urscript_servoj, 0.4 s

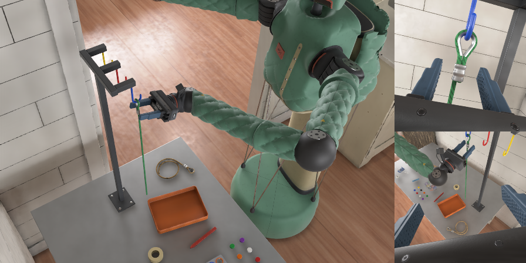R joints 83 45 -24 125 -84 88 13, 576 -168 797, 51 70 -50, 85 -49 18, 110. L joints 114 41 -116 119 -8 -87 -71, 859 158 602, 95 15 29, 15 -99 1, 50. Torso joints 757. Camera 1143 1115 1672, -30 -57 -76, -90 43 3
servoj([1.4405, 0.7898, -0.4125, 2.1835, -1.4743, 1.5433, 0.2327]) # right
rq_move(0) # right
servoj([1.9876, 0.7204, -2.0237, 2.0807, -0.1393, -1.5143, -1.2340]) # left
rq_move(140) # left
set_torso([0.757])

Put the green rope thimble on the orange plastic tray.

servoj([1.9885, 0.7204, -2.0231, 2.0808, -0.1375, -1.5136, -1.2357]) # left
rq_move(235) # left
